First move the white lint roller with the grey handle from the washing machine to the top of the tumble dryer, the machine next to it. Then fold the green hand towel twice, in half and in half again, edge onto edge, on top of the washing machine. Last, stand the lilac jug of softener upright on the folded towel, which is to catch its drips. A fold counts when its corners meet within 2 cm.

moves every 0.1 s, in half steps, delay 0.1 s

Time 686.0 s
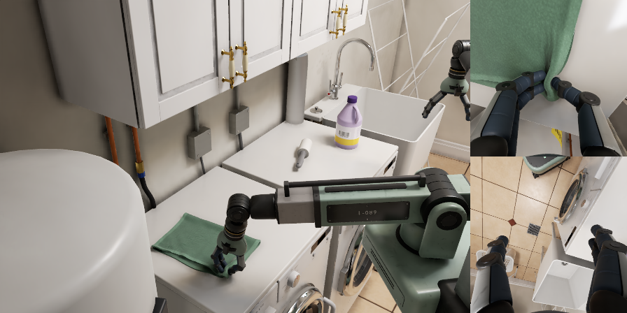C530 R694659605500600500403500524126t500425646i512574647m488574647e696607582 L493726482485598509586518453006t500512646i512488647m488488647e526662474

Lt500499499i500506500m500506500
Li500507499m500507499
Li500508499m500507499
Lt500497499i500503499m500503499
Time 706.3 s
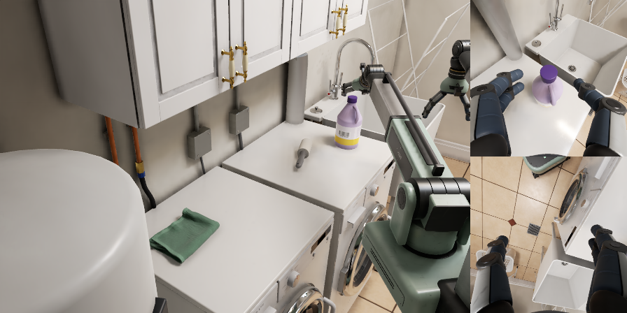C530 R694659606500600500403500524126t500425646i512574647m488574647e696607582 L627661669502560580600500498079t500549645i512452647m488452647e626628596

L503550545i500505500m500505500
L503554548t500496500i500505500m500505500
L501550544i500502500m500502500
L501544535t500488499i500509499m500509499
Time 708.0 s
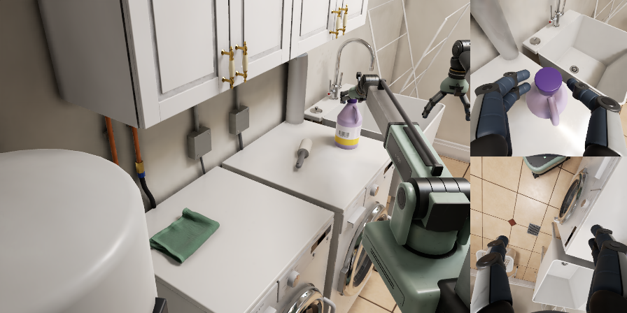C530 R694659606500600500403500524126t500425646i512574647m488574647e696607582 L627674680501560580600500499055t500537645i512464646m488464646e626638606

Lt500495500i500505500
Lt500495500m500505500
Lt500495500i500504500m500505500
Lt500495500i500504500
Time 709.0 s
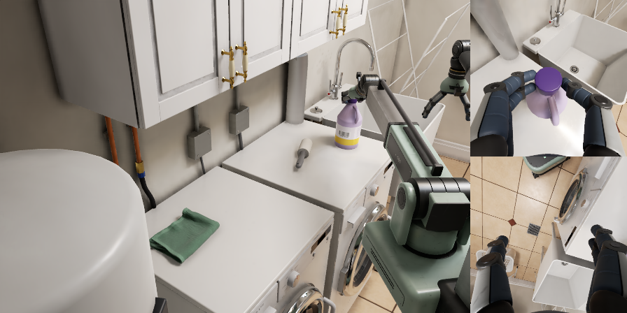C530 R694659605500600500403500524126t500425646i512574647m488574647e696607582 L627674680501560580600500499037t500527646i512474647m488472647e626638606

Lt500468485i500524491m500526491
hold
L500488500i500524492
L499472501
L499456501
L499438499503502500500
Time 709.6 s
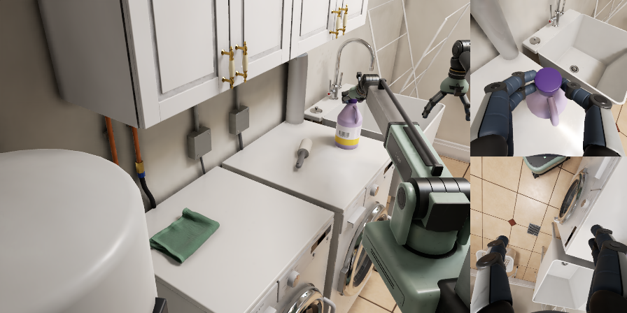C530 R694660606500600500403500524126t500425646i512574647m488574647e696607582 L627673680501561579600500499032t500524645i512475646m488474646e626637607

L500432494
L500432492
L500444494
hold
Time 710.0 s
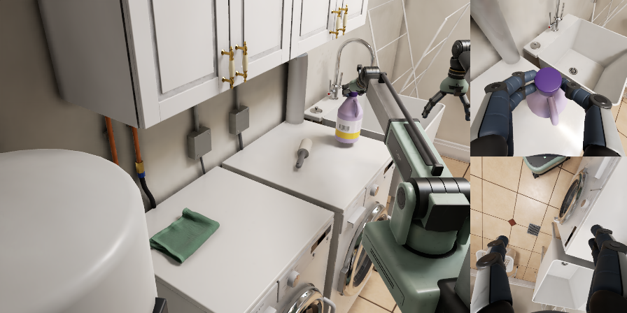C530 R694659606500600500403500524126t500425646i512574647m488574647e696607582 L627665681501560580600500498032t500524645i512475646m488474646e626631607

L501478496
hold
hold
hold
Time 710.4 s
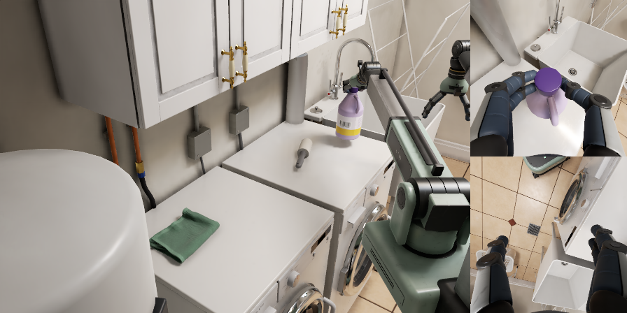C530 R694660606500600500403500524126t500425646i512574647m488574647e696607582 L627662681501560580600500498032t500524645i512475646m488474646e626628607

hold
hold
L501490493
hold
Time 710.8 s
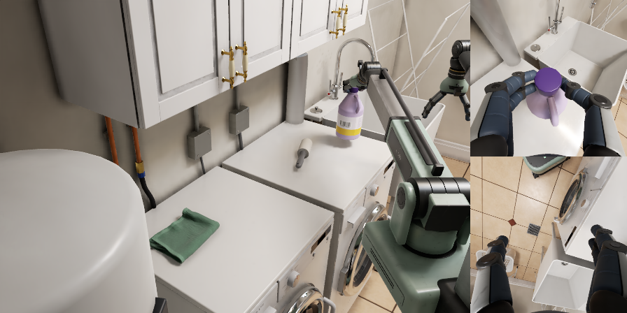C530 R694660606500600500403500524126t500425646i512574647m488574647e696607582 L627661681501560580600500498032t500524645i512475646m488474646e626628607

hold
L487472487500496500500
L470454479500492500500
L446436469499488499500
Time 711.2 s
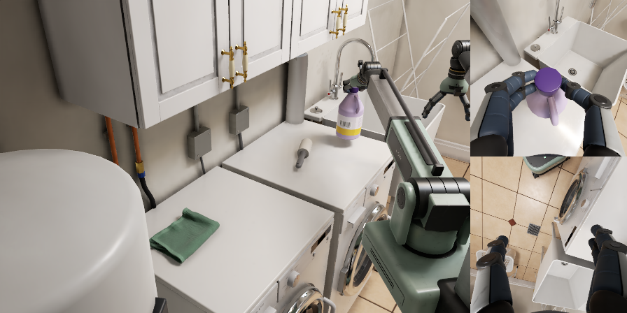C530 R694660606500600500403500524126t500425646i512574647m488574647e696607582 L627661680501560580600500498032t500524645i512475646m488474646e626627606

L428434462499486499500
L408448453499484499500
L394468445497482500500
L383486439497482500500
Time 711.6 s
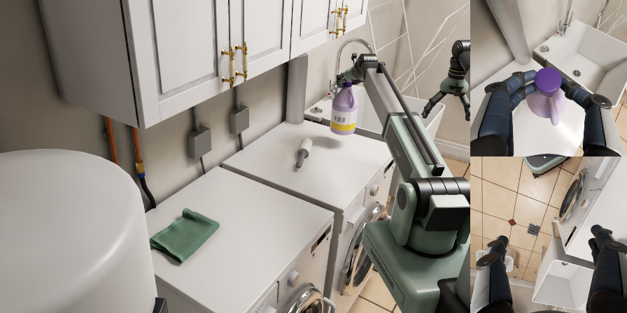C530 R694660606500600500403500524126t500425646i512574647m488574647e696607582 L614652674495561579600499507032t500524645i512475646m488474646e617619600

L377496437497482500500
L374502434497480500500
L375504432497480500500t500471487i500524490m500525491
L377504431497480500500
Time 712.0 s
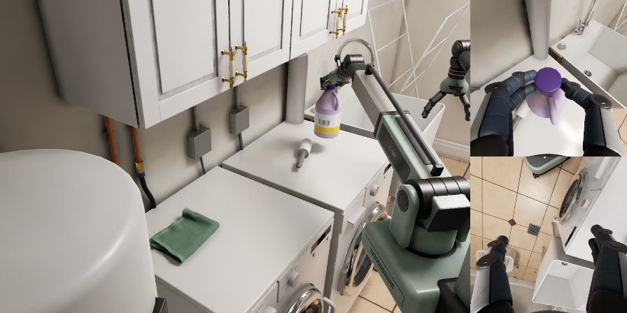C530 R693660606500600500403500524126t500425646i512574647m488574647e696607582 L596652666488563577599499516032t500524645i512475646m488474646e607619594

L378502429499480499500
L380502425499480499500
L381502424500480500500
L382502420499478501500
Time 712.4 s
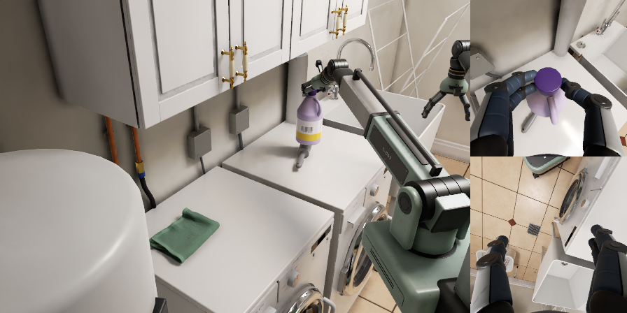C530 R693660606500600500403500524126t500425646i512574647m488574647e696607582 L575654655480564574596499527032t500524645i512475646m488474646e594621585

L384502418499478501500
L387502415497478500500
L388500414497478500500
L390500413500478500500
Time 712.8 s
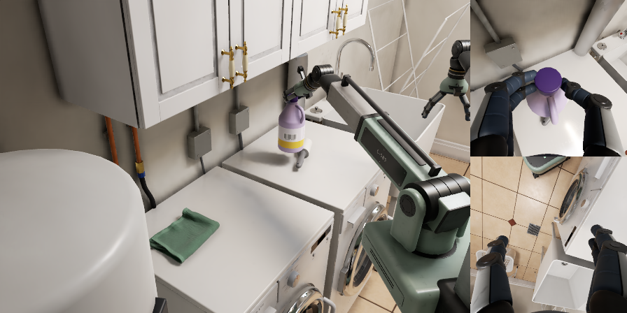C530 R693660606500600500403500524126t500425646i512574647m488574647e696607582 L555656642471564571592499539032t500524645i512475646m488474646e582622575

L391498408500478500500
L392500407500478500500
L395498404499478501500
L398498401499478501500
